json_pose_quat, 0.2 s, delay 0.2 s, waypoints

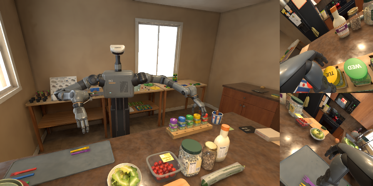R 521 -216 204, 1 1 -100, 94 35 1, 70, tips 17 3 124, 27 90 125, 6 90 125, -13 40 67. L 306 700 145, 0 -2 -100, -84 -54 1, 70, tips 17 -3 124, 27 -90 125, 6 -90 125, -13 -40 67. Base. Camera 1322 38 701, -94 12 -32, 13 99 1
{"right": {"position": [0.521, -0.216, 0.204], "rotation": [0.000, -0.569, -0.822, -0.006], "gripper": 0.070, "thumb": [0.017, 0.003, 0.124], "index": [0.027, 0.090, 0.125], "middle": [0.006, 0.090, 0.125], "ring": [-0.013, 0.040, 0.067]}, "left": {"position": [0.306, 0.700, 0.145], "rotation": [0.010, 0.877, -0.480, 0.004], "gripper": 0.070, "thumb": [0.017, -0.003, 0.124], "index": [0.027, -0.090, 0.125], "middle": [0.006, -0.090, 0.125], "ring": [-0.013, -0.040, 0.067]}, "base": [0.000, 0.000, 0.000]}

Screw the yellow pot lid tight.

{"right": {"rotation": [0.001, -0.572, -0.820, -0.005], "index": [0.028, 0.089, 0.125], "middle": [0.006, 0.091, 0.125]}, "left": {"position": [0.307, 0.701, 0.144], "rotation": [0.009, 0.995, -0.100, 0.002], "gripper": 0.071, "thumb": [0.018, -0.002, 0.124], "index": [0.028, -0.090, 0.125]}, "base": [0.000, 0.000, -0.001]}
